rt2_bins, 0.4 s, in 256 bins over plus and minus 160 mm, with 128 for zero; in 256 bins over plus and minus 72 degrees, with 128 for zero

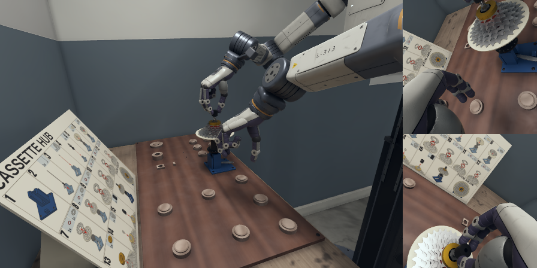R 539 13 1047, 1 1 -100, 94 34 1, 12, tips 14 31 125, 24 59 126, 7 58 125, -10 41 59, -22 41 54. L 462 177 963, 0 0 -100, -91 42 0, 61, tips 15 -8 124, 24 -85 125, 6 -85 125, -10 -40 66, -21 -39 60. Base. Camera 488 693 1210, 13 -93 -34, -99 -13 -5

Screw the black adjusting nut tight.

0 128 128 128 128 128 53 255 128 128 128 128 128 128 128 128 128 128 128 128 128 128 128 128 128 128 128 128 128 91 128 128 128 128 128 128 128 128 128 128 128 128 128 128 128 128 128 128
